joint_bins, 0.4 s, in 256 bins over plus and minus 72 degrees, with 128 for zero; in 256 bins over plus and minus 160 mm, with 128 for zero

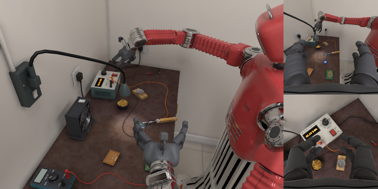R joints 92 41 -77 86 -127 91 -17, 698 -313 958, 47 -29 -84, -52 -85 0, 52, tips 19 -34 146, 18 34 147, -18 34 146, -18 -34 147. L joints 27 33 24 116 -60 94 -124, 414 255 1090, 14 -99 -10, -99 -14 1, 126, tips 18 74 147, 18 -74 147, -18 -74 147, -18 74 147. Torso joints 355. Camera 411 705 1553, 12 -78 -61, -98 -19 6

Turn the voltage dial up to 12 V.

done
